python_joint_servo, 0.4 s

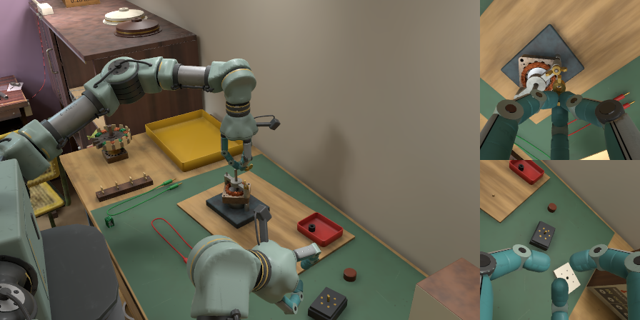R joints 60 62 -29 128 -137 95 -89, 518 -269 228, 71 34 -61, 43 -91 0, 24, tips 0 -20 133, 17 9 133, -17 10 133. L joints 113 22 -111 64 -101 108 -82, 607 180 182, 0 0 -100, 9 -100 0, 0, tips 0 7 147, 8 -5 147, -6 -4 146. Torso joints 257. Base. Camera 201 -777 804, 34 79 -51, 91 -41 -4
right.servo_j([1.046, 1.088, -0.513, 2.239, -2.393, 1.664, -1.547])
right.gripper.move(0.024)
right.move_thumb(0.000, -0.020, 0.133)
right.move_index(0.017, 0.009, 0.133)
right.move_middle(-0.017, 0.010, 0.133)
left.servo_j([1.978, 0.391, -1.935, 1.121, -1.757, 1.891, -1.433])
left.gripper.move(0.000)
left.move_thumb(0.000, 0.007, 0.147)
left.move_index(0.008, -0.005, 0.147)
left.move_middle(-0.006, -0.004, 0.146)
torso.move(0.257)
base.move(0.000, 0.000, 0.000)

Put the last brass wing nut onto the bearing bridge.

right.servo_j([1.045, 1.089, -0.513, 2.237, -2.392, 1.663, -1.549])
right.move_index(0.018, 0.010, 0.133)
right.move_middle(-0.018, 0.010, 0.133)
left.servo_j([1.980, 0.611, -1.973, 1.287, -1.790, 1.832, -1.473])
left.move_thumb(0.000, -0.003, 0.141)
left.move_index(-0.003, 0.003, 0.140)
left.move_middle(0.003, 0.002, 0.140)
